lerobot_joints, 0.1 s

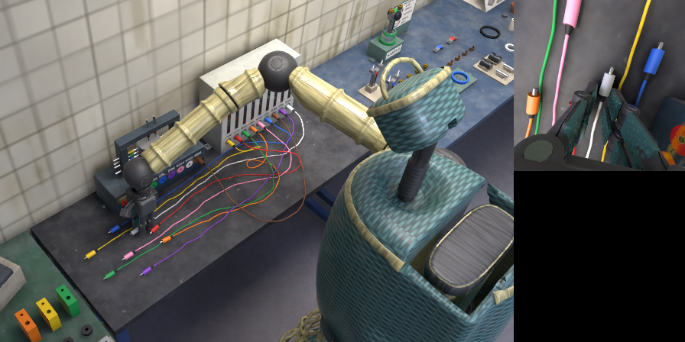R joints 100 -5 64 83 -74 -63 -6, 676 293 839, 0 3 -100, 100 -3 0, 18. Torso joints 641. Base. Camera -266 881 2312, 44 -51 -74, -70 -71 7
{"j1.pos": 100.4, "j2.pos": -5.1, "j3.pos": 63.5, "j4.pos": 82.6, "j5.pos": -74.4, "j6.pos": -63.0, "j7.pos": -6.5, "grip.pos": 16, "t1.pos": 641.3, "forward.pos": 0.0, "left.pos": 0.0, "turn_left.pos": 0.0}

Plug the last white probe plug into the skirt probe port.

{"j1.pos": 100.2, "j2.pos": -5.2, "j3.pos": 63.5, "j4.pos": 82.2, "j5.pos": -74.1, "j6.pos": -63.3, "j7.pos": -6.7, "grip.pos": 0, "t1.pos": 641.0, "forward.pos": 0.0, "left.pos": 0.0, "turn_left.pos": 0.0}
